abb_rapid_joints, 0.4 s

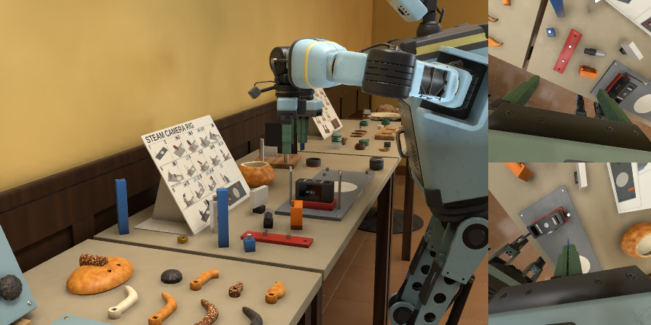R joints 109 15 -94 102 96 -87 25, 395 -6 1058, 0 1 -100, 88 -47 -1, 1. L joints 119 60 -99 112 100 -92 51, 420 306 1103, 0 0 -100, 0 -100 0, 110. Torso joints 499. Base. Camera 336 1707 1376, 14 -97 -22, -99 -14 -2
T_ROB_R: MoveAbsJ [109.1,15.5,-93.5,102.3,96.4,-86.6,24.7], vmax, fine, tool0;
T_ROB_R: g_MoveTo 0.9;
T_ROB_L: MoveAbsJ [119.2,60.1,-99.0,111.6,100.3,-92.4,51.0], vmax, fine, tool0;
T_ROB_L: g_MoveTo 110.0;
Set_torso [498.9];
Set_base [0.0,0.0,0.0];

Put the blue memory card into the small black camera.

T_ROB_R: MoveAbsJ [104.2,7.5,-96.9,96.7,91.2,-82.6,14.6], vmax, fine, tool0;
T_ROB_R: g_MoveTo 0.0;
T_ROB_L: MoveAbsJ [119.4,60.2,-98.9,111.7,100.3,-92.4,51.1], vmax, fine, tool0;
